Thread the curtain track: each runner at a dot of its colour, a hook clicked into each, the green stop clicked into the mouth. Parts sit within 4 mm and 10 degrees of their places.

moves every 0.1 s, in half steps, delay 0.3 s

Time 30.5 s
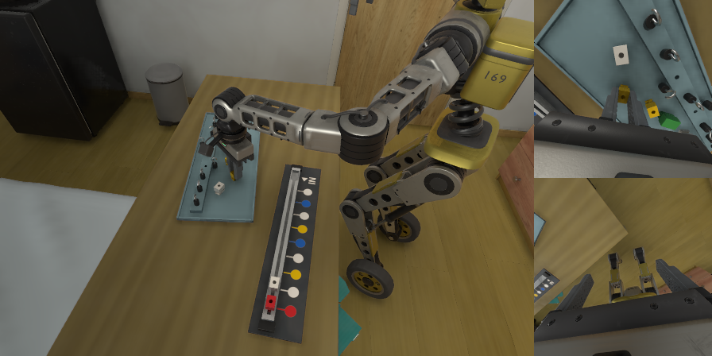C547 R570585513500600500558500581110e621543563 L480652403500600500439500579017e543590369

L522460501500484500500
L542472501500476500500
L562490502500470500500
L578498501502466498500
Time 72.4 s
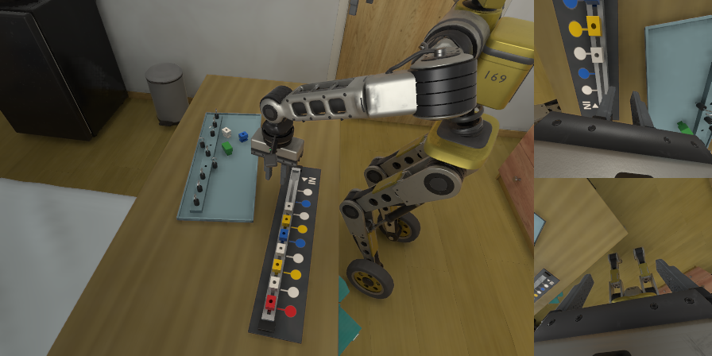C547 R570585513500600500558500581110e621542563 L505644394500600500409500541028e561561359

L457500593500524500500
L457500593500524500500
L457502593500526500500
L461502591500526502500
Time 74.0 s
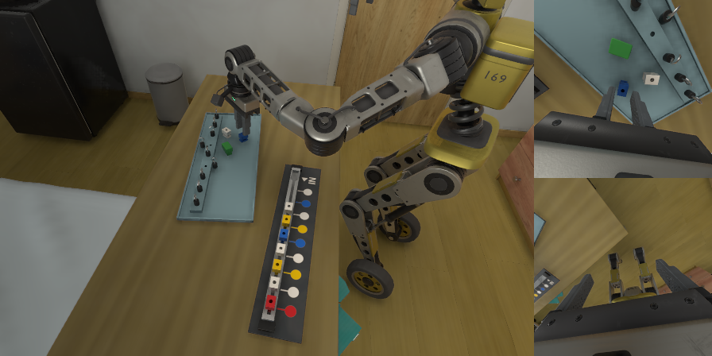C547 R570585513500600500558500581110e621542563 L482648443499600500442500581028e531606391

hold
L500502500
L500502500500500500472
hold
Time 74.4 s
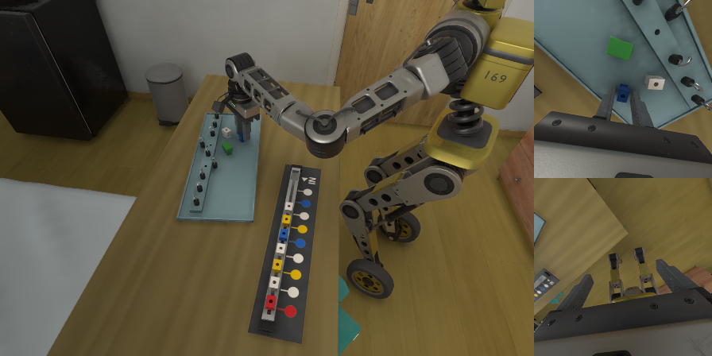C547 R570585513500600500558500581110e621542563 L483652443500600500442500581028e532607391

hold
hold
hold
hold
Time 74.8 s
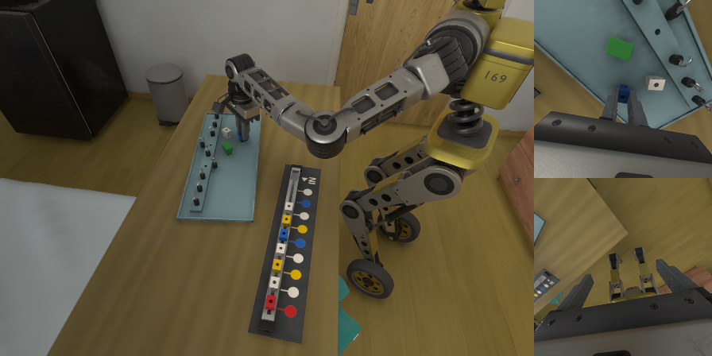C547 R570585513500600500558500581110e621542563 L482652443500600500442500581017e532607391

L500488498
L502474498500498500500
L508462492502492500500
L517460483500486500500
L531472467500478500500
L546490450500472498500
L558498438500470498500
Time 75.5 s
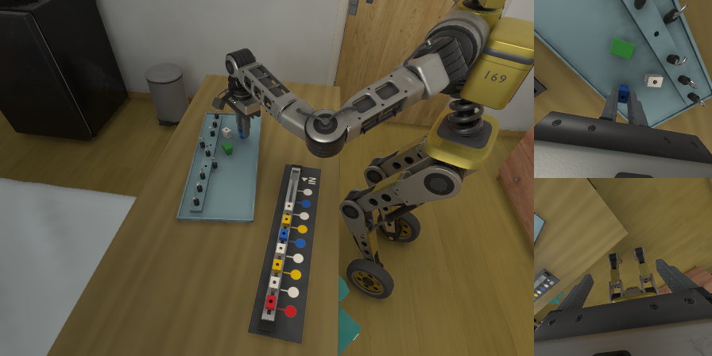C547 R570585513500600500558500581110e621542563 L483648442500600500440500580017e532606390

L564500434502470500500
L566500432502470500500
L566500432500470498500
L566500432500470498500e563368454
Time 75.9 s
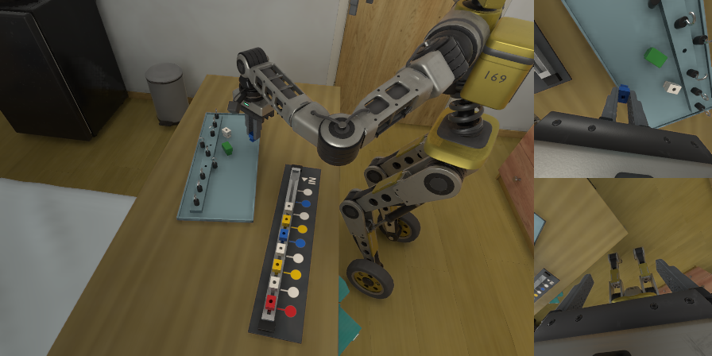C547 R570585513500600500558500581110e621542563 L493644432500600500425500567017e538599377

L566500432500470498500e567374470
L560500436500470500500e566392484
L552502444500470500500
L537508461500472500500
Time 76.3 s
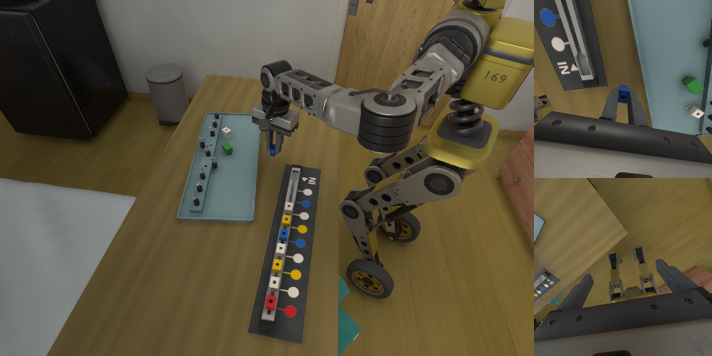C547 R570585513500600500558500581110e621542563 L507644417500600500412500548017e551574362

L521514475500474498500
L510514488500482498500
L502510496500492500500
hold
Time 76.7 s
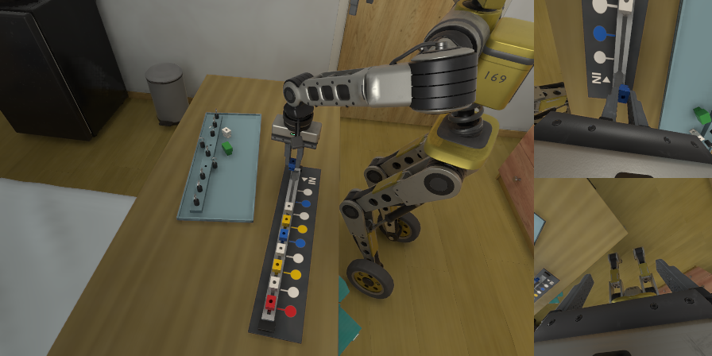C547 R570585513500600500558500581110e621543563 L518645406499600500404499527017e563556360

hold
L500500500500500500500
hold
L500502500
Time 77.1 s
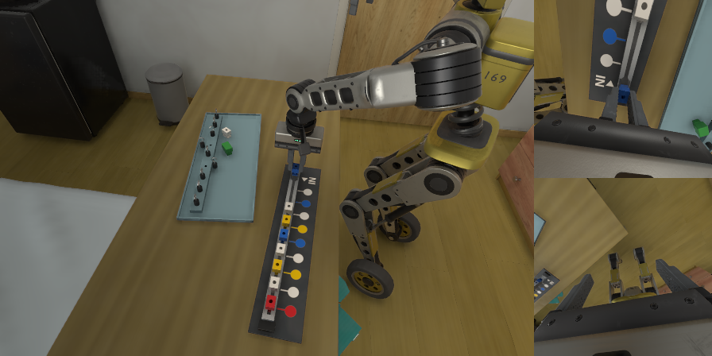C547 R570585513500600500558500581110e621543563 L519647404500600500402500519017e563555360

L500510500
L500520500
L500520500
L500514500
L500508500
L500506500
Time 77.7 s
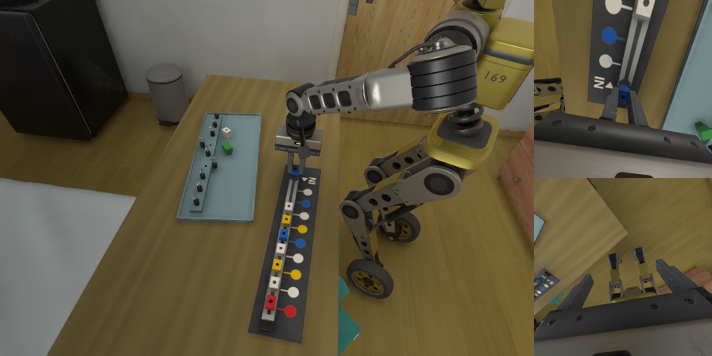C547 R570585513500600500558500581110e621543563 L520650404500600500402500519017e562556360

L498502492
L495502478
L491500456
L490500438
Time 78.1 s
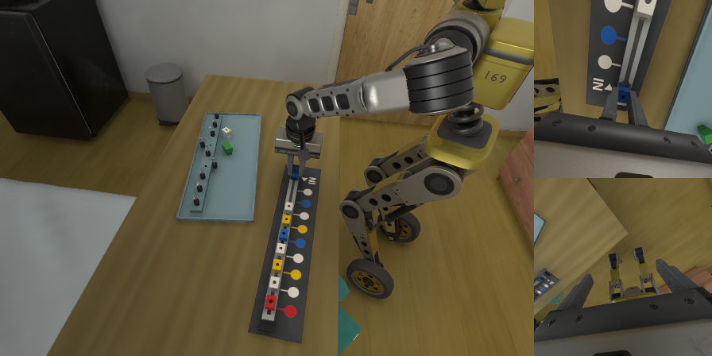C547 R570585513500600500558500581110e621543563 L520652404500600500402500519017e562557360

L488500432
L488500434
L490500450
L495500468
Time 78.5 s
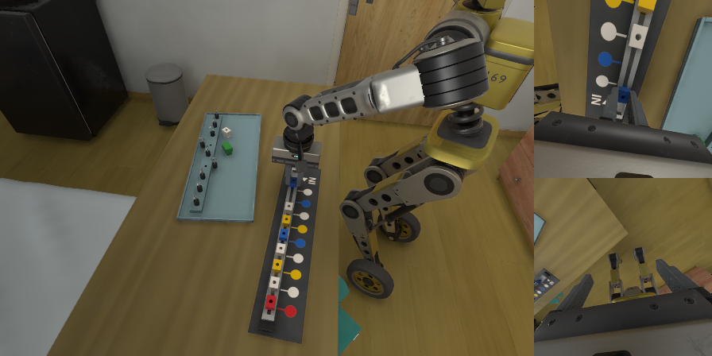C547 R570585513500600500558500581110e621543563 L518652394500600500402500519017e565554360

L497500484
hold
hold
hold
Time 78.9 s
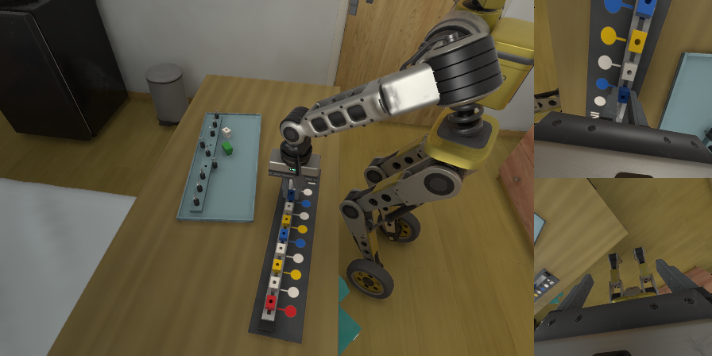C547 R570585513500600500558500581110e621543563 L516651384500600500402500519017e568553360

L500500502500500500511
hold
hold
hold
L500494500
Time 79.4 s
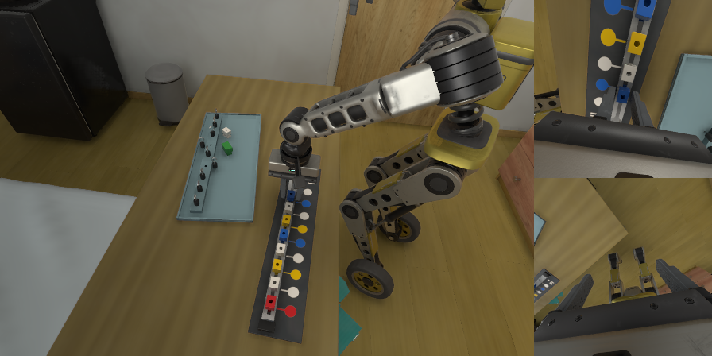C547 R570585513500600500558500581110e621543563 L516651384500600500402500519028e568553360

L500482500
L496470504500496500500
L488464514500488500500
L475472533500478500500
L462488553500472500500
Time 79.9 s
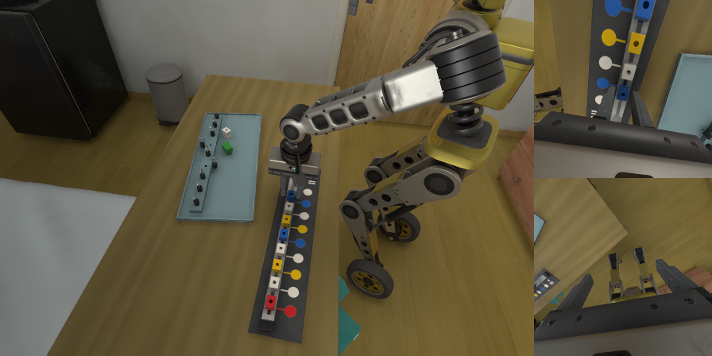C547 R570585513500600500558500581110e621543563 L516649384500600500402500518028e568552360

L450498570500468500500
L441500580500468500500
L437500584500468500500e432596508
L439502582500470502500e436624512
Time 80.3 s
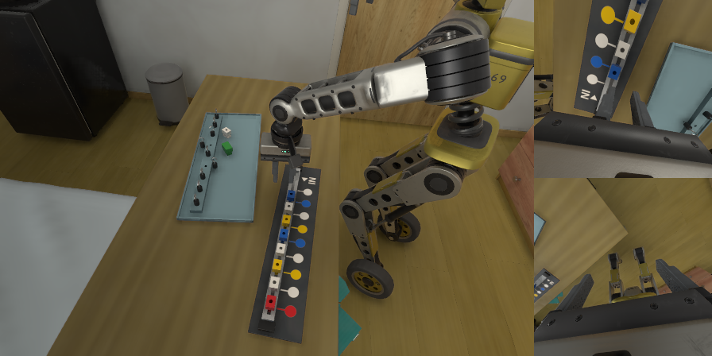C547 R570585513500600500558500581110e621543563 L509644393500600500400500501028e565553361

L441500580500470502500e439652528
L441500580500468502500e438654554
L439502582500468500500
L437500588500470500500
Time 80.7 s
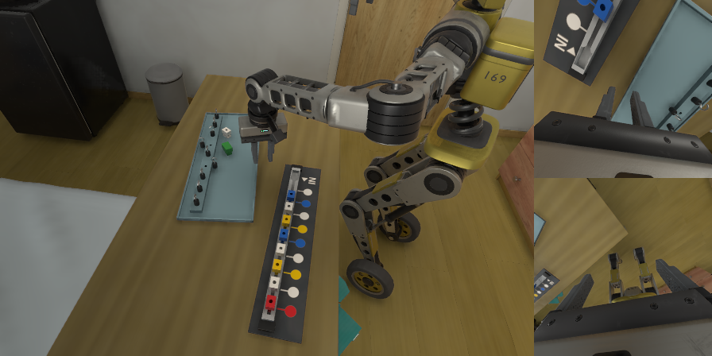C547 R570585513500600500558500581110e621543563 L496644411500600500402500478028e551573363

L439500590500468500500
L439500588500468502500
L443502582500470502500
L452508568500468502500
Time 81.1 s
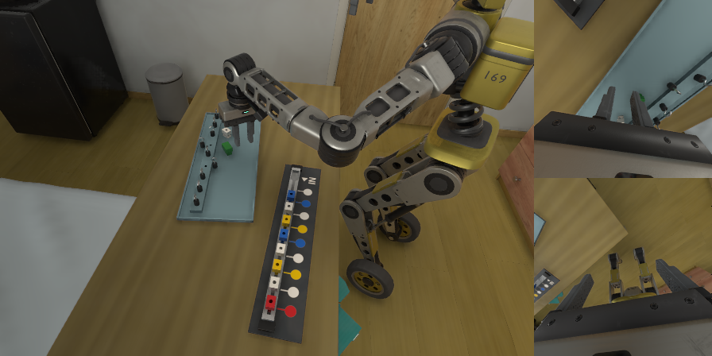C547 R570585513500600500558500581110e621543563 L483644429501600500411501455028e537602379

L466514547500470502500
L481514525500480502500
L490510510500488502500
hold
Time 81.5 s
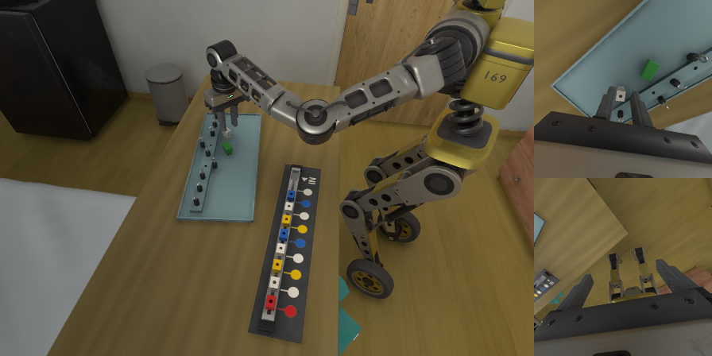C547 R570585513500600500558500581110e621542563 L471645445501600500424500435028e527607401

hold
hold
L500514500
L500526500
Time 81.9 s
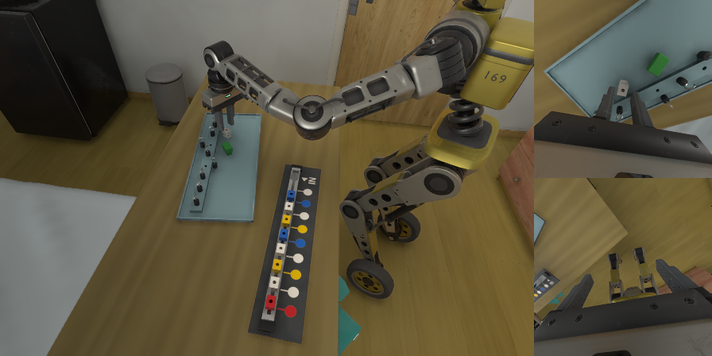C547 R570585513500600500558500581110e621542563 L469647447500600500430500429028e526607406

L500526500
L500518500
L500512500
hold
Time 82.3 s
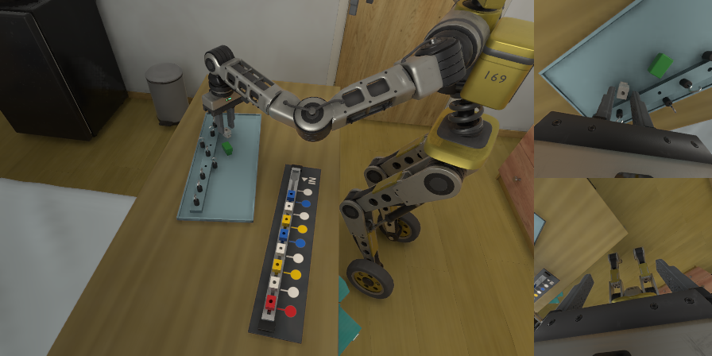C547 R570585513500600500558500581110e621543563 L469650447500600500430500429028e527608405

L500502500
L500502500500500500472
hold
hold
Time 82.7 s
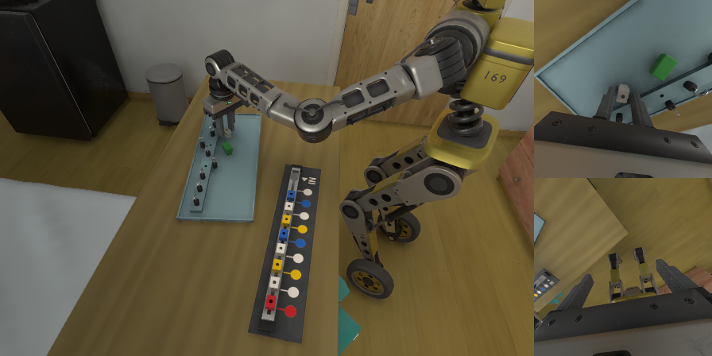C547 R570585513500600500558500581110e621543563 L469652447500600500430500429028e527609405

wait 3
L500488500
L502474498
L510462492500508500500
L519460483500518500500
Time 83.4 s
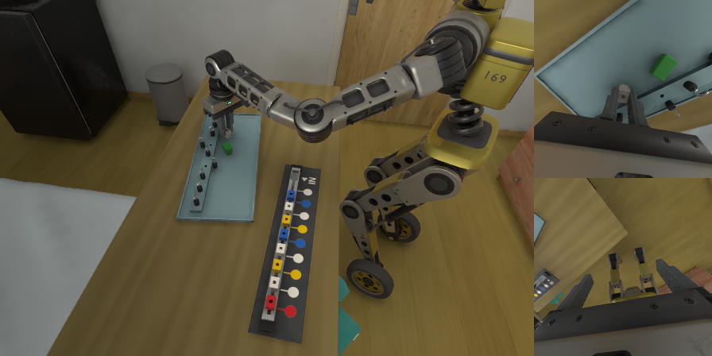C547 R570585513500600500558500581110e621543563 L470652447500600500430500429017e527609405

L535472469500526500500
L553488454500530498500e524486425
L566498444500532498500e535478407
L572502438500534498500
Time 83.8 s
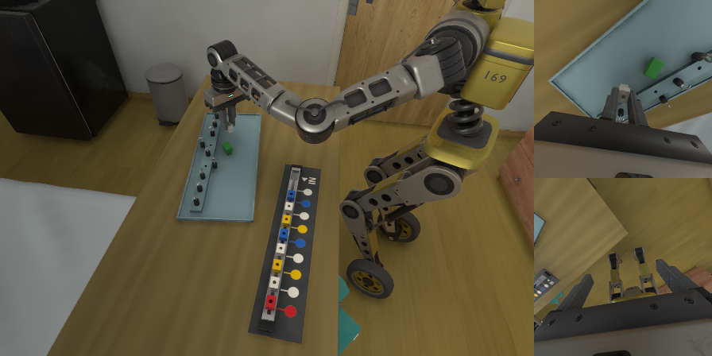C547 R570585513500600500558500581110e621543563 L473645445499600500424499436017e527607402

L574502436500534498500
L574500436500534498500
L576500435500534498500
L576500435502534498500
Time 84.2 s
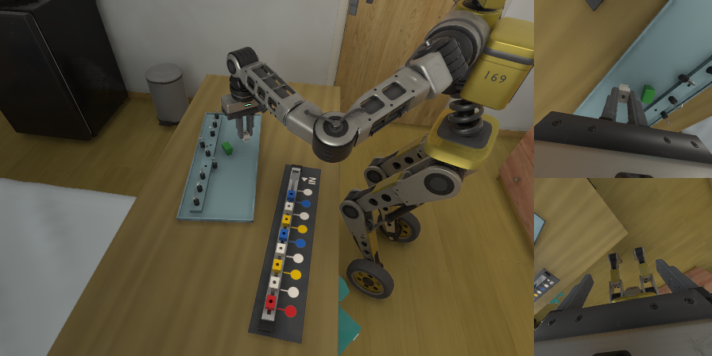C547 R570585513500600500558500581110e621543563 L487644432499600500410499456017e534602383

L576500435502534498500
L574500438500534500500
L568500442500532500500e565396482
L560502448500532498500e560428488
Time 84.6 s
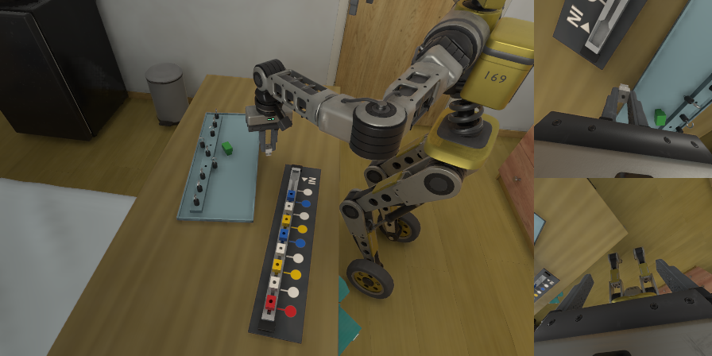C547 R570585513500600500558500581110e621543563 L503644418500600500402500481017e547583365

L543510461500532498500
L525516477500530498500
L510514490500520500500
L502510496500510500500
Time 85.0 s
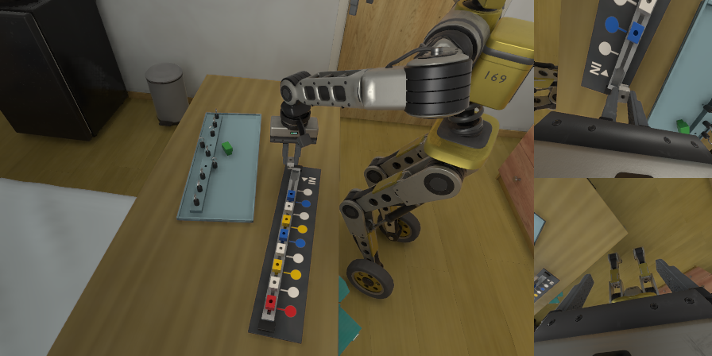C547 R570585513500600500558500581110e621543563 L517645406500600500400500505017e561559360

hold
L500502500
hold
hold
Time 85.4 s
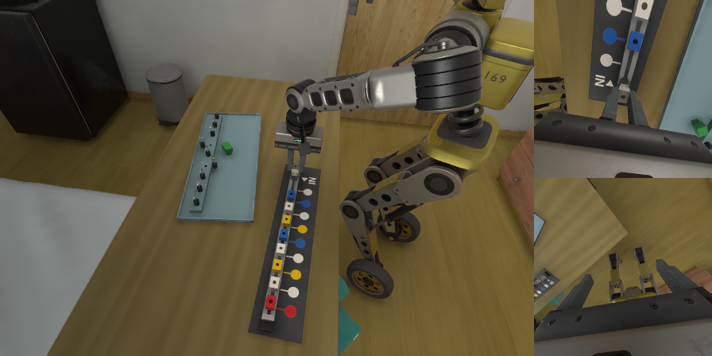C547 R570585513500600500558500581110e621543563 L519647404500600500402500518017e564556360

L500510502
L500520502
L500520500
L500512500
L500508500
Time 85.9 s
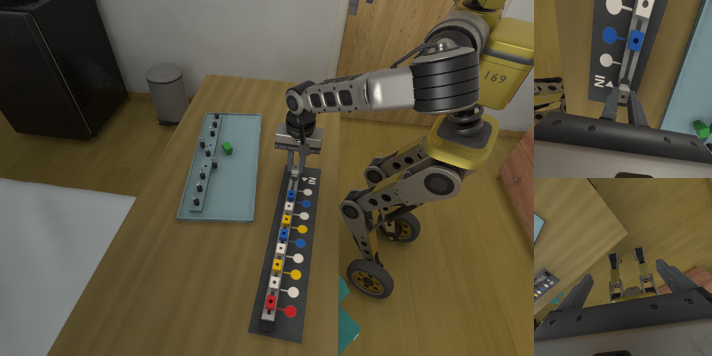C547 R570585513500600500558500581110e621543563 L520649404500600500402500518017e563557360

L500506498
L498502490
L497500480
L493500466
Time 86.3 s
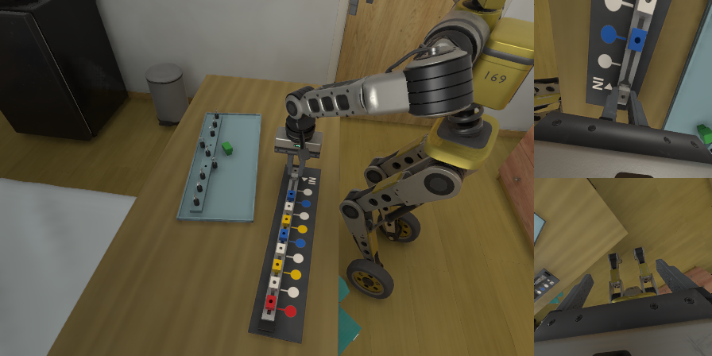C547 R570585513500600500558500581110e621543563 L519652404500600500402500518017e562558360

L491500456
L493500460
L495500474
L498500488
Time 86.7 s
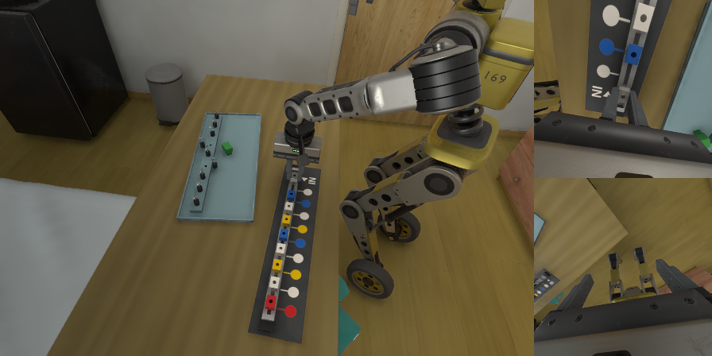C547 R570585513500600500558500581110e621543563 L518652399500600500402500518017e563556360

L500500496
hold
hold
L500500500500500500511
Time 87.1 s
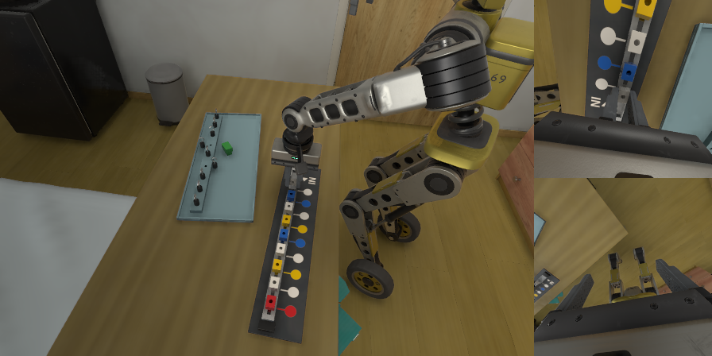C547 R570585513500600500558500581110e621543563 L517652394500600500402500518017e565555360

hold
hold
hold
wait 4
L500494500
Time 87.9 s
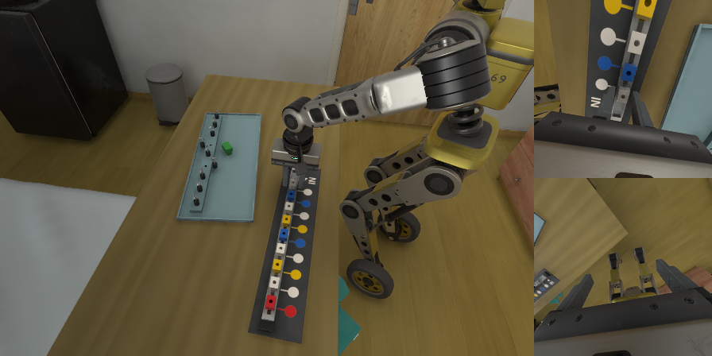C547 R570585513500600500558500581110e621543563 L517652394500600500402500518028e565555360

L500482500
L496464506
L488446514
L475448531502500500496
L458466551504498500500
L444484570
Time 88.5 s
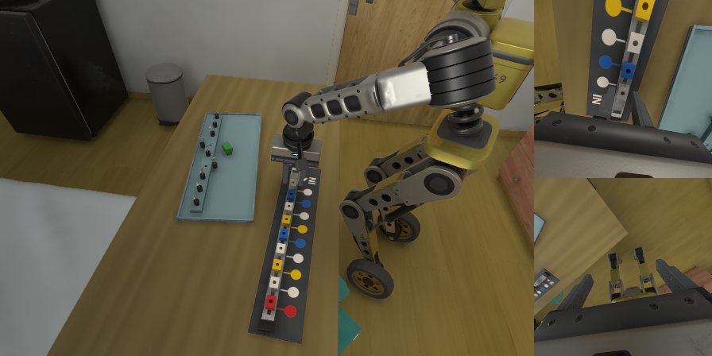C547 R570585513500600500558500581110e621543563 L517647394500600500402500518028e567553360

L435494582502496500500
L433500586502496500500
L435502580504496500500
L435502578e430658558
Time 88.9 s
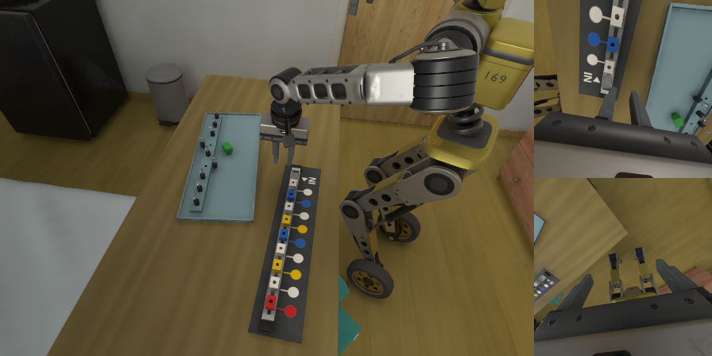C547 R570585513500600500558500581110e621543563 L509639405500600502402500518024e560559360

L433500584504498500500e431632586
L431498592504498502500e431590604
L431500590
L431498588502498502500
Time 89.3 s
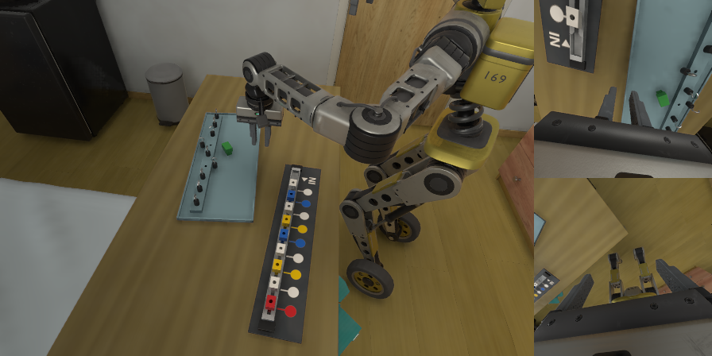C547 R570585513500600500558500581110e621542563 L494640422501600504401501514024e544590368

L431498590
L431500588502500502500
L431500586504500502500
L435502580504498502500
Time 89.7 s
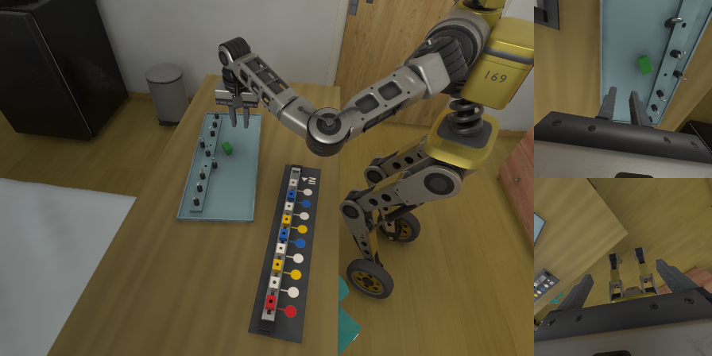C547 R570585513500600500558500581110e621542563 L479639442501600507401501513024e530604392

L446508566504498502500
L461510545
L477510523502498504500
L488508508
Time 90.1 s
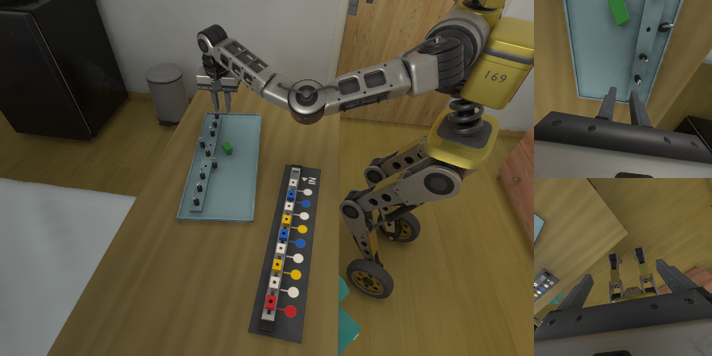C547 R570585513500600500558500581110e621542563 L465640460502600509401501511024e523601416

hold
hold
hold
L498524498500496500500
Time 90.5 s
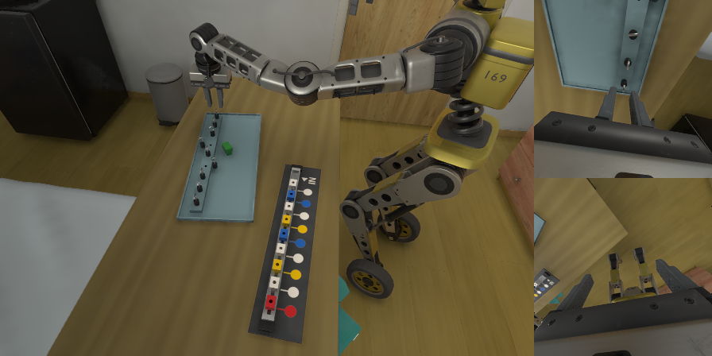C547 R570585513500600500558500581110e621542563 L460642467501599510400500510024e522598426

L498546498500494500500
L500548500500496500500
L500536502
L500520502
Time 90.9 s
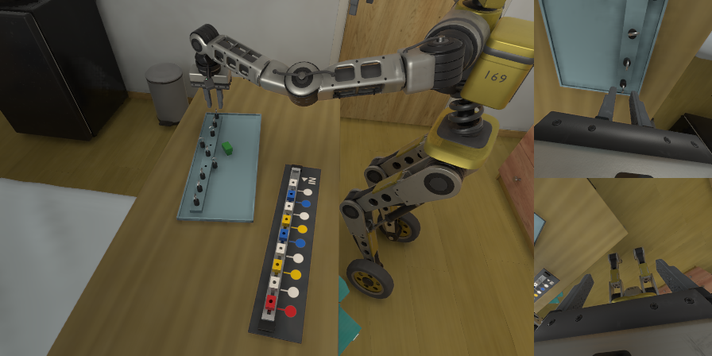C547 R570585513500600500558500581110e621542563 L460644467501599510400500509024e522598426

L500510500
hold
hold
L500498500500498500476
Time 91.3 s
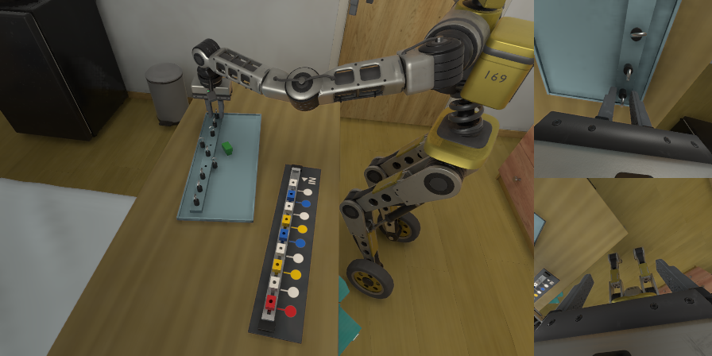C547 R570585513500600500558500581110e621542563 L460652467501599510400500507024e523602426

hold
L500500500
hold
hold
